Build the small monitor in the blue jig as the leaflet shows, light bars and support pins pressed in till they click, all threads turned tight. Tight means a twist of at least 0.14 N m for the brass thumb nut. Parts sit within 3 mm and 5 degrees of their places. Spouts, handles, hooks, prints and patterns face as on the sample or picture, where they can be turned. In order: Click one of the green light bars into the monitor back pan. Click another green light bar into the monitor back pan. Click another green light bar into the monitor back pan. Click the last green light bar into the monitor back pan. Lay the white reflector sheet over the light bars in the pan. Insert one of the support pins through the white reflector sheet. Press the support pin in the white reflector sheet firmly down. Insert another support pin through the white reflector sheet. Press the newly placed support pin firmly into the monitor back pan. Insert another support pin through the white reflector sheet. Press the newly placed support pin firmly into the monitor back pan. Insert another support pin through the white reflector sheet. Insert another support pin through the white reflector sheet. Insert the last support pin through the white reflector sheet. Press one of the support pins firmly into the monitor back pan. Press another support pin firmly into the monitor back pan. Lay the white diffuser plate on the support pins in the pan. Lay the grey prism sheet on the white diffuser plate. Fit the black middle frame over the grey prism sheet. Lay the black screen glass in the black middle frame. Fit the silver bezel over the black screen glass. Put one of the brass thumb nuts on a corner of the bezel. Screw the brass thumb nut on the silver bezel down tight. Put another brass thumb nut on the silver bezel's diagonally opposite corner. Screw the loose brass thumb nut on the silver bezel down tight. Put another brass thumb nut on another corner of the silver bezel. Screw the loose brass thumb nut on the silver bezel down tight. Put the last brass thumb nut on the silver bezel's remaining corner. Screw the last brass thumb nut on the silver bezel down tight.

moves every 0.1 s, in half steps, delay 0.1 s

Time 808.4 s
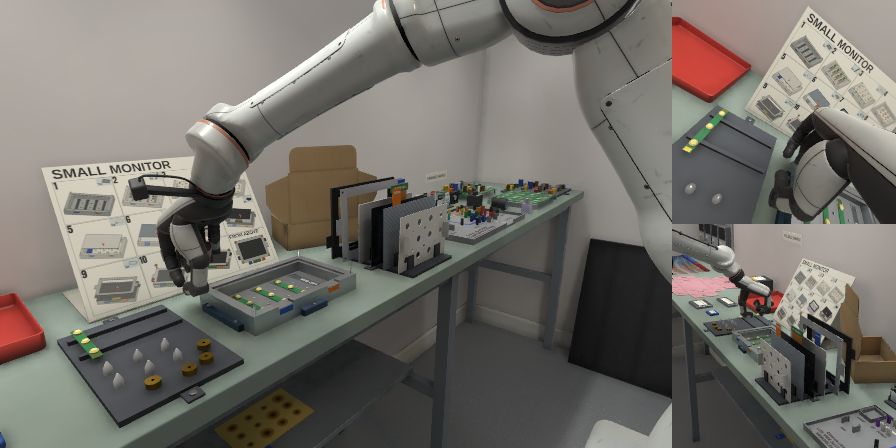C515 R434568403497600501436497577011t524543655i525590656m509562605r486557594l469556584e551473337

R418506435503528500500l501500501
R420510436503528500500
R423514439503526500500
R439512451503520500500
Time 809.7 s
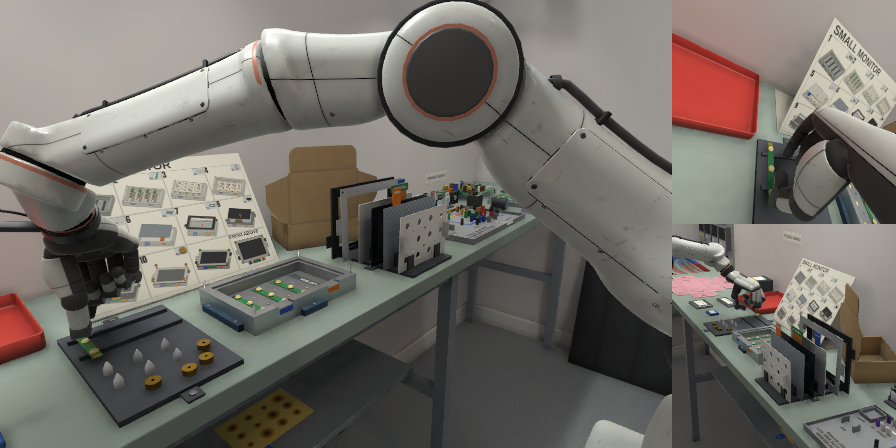C515 R407572383499600504463496593011t524543655i525590656m509562605r486557594l470556585e525492329

hold
R504498501
hold
hold
R497514498499500502500
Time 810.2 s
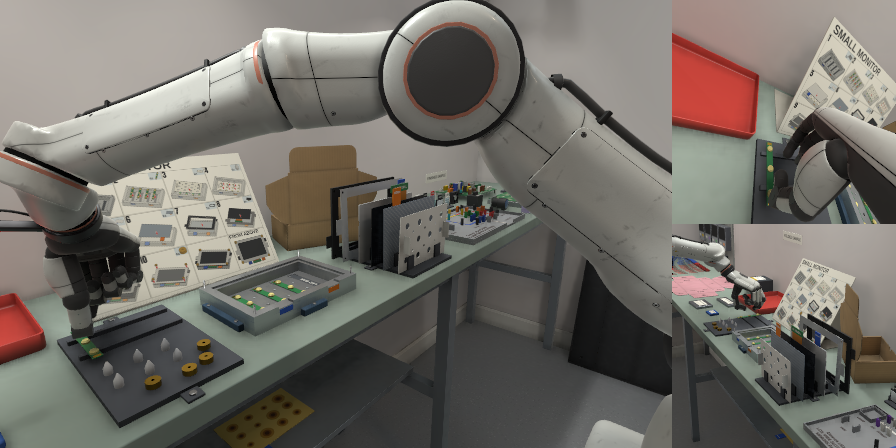C515 R408572384499600504463496593011t524543655i525590656m509562605r486557594l470556585e525491330

R492530494499498502500
R494534495
R498522499t500503499i500497500
R503510500t500505499i501495500
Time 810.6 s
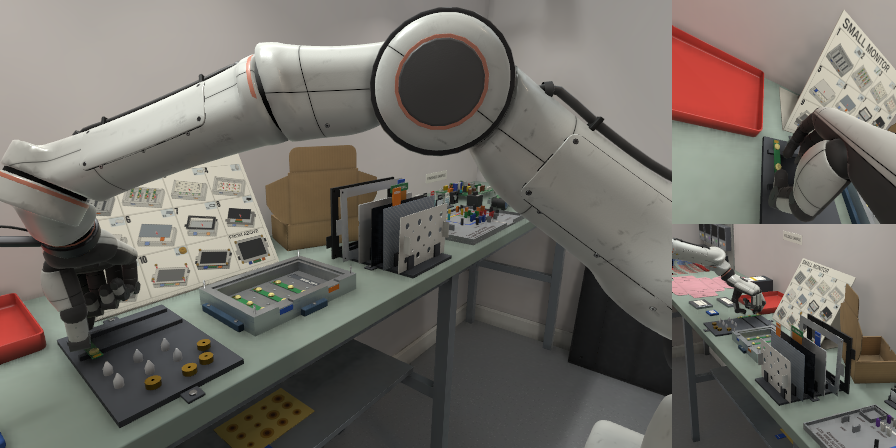C515 R406577383498600504462496593011t524543655i525590656m509562605r486557594l470556585e523493330

R503504500t500505500
Ri501495500
Rt500502500i500495500
Rt500502500i500495500
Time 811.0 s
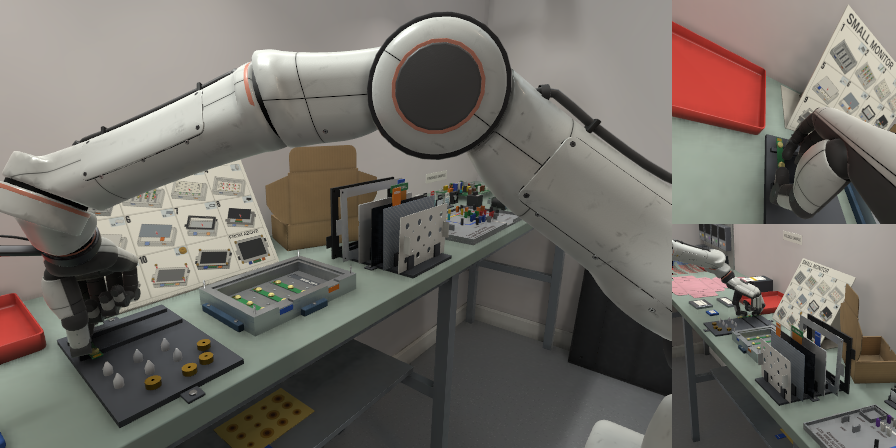C515 R406579383498600504463496593004t524548655i526585657m509562605r486557594l470556585e523494330

Rt500503500i500495500
Rt500503500i501495500
Rt500504500i501495500
Rt500499500i501495500
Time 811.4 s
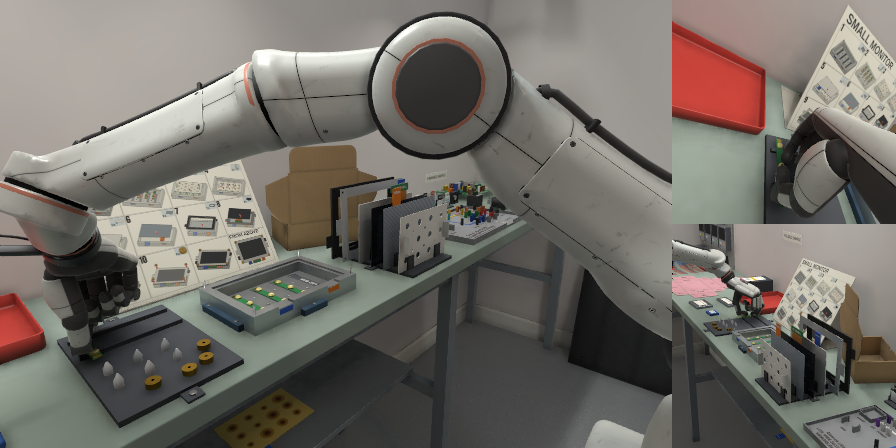C515 R406579383498600504463496593000t524551655i526580657m509562605r486557594l470556585e523494330

R503496500t500501499i500499499
R504492501t500505497i500496497m500500498r500500497l500500498
R511480508t501509496i501494496m500500495r500500496l501500496
R524472518t501509496i501492496r500500496
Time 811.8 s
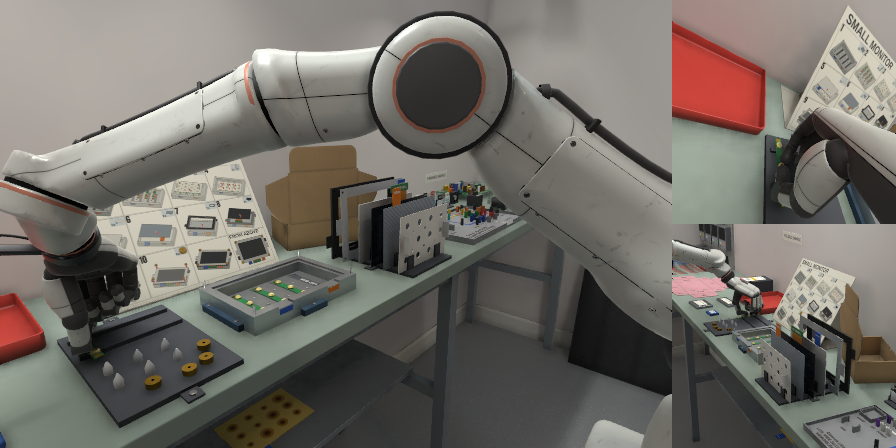C515 R406579383498600504462496593000t524551655i526577657m509562605r486557593l470556584e523494330

R545468533499500502500t502510496m500500495r500500496l501501496
R563468546m500500496r500500496l501501496
R575470557i502491495m500500496r500501496
R579474558m500500496r500501496l500501497
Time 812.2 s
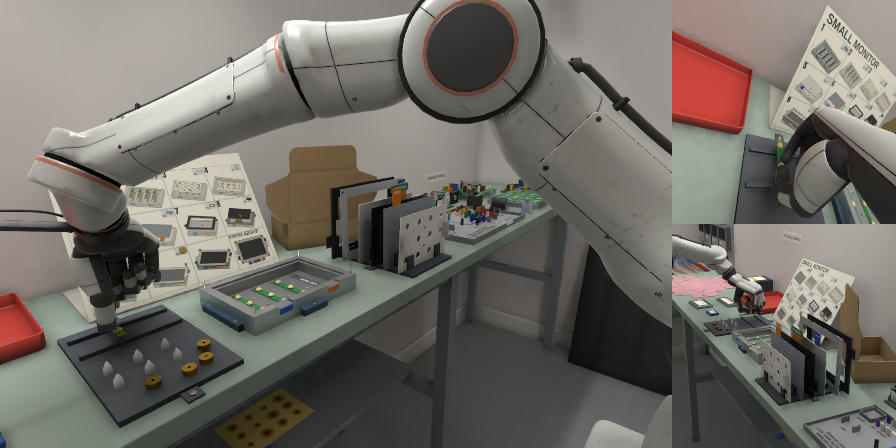C515 R415573390497600504462496593000t525552655i526578657m509562598r486557588l470557579e531486332

R581480559500500500500t500510496m500500496r500501496l500501497
R581482562m500500496r499501496l500501497
R581486562500500500500m500500496r499501496l500501497
R583488563
